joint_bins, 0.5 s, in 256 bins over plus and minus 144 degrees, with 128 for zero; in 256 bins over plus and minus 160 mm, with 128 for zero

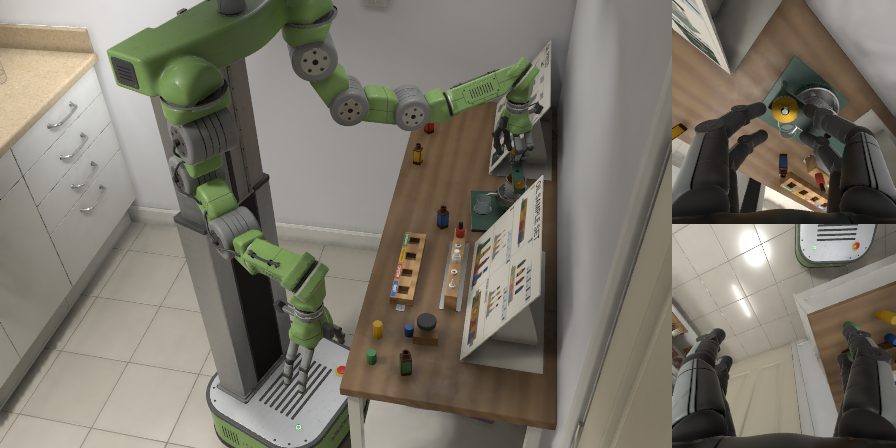R joints 20 -30 74 70 117 151 7, 414 -319 172, 0 0 -100, 0 100 0, 126, tips 18 -74 147, 18 74 147, -18 74 147, -18 -74 147. L joints 43 28 34 44 130 135 -123, 481 572 173, 0 0 -100, 87 -49 0, 40, tips 19 28 146, 18 -28 147, -18 -27 147, -18 27 147. Torso joints 807. Base. Camera 1014 -1020 1350, -45 61 -66, 83 55 -6

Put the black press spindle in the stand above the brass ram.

128 128 128 128 128 128 128 255 128 128 128 128 128 128 128 128 128 128 128 128 122 115 142 135 116 144 137 105 128 133 128 128 123 128 128 124 128 128 133 128 128 128 128 128
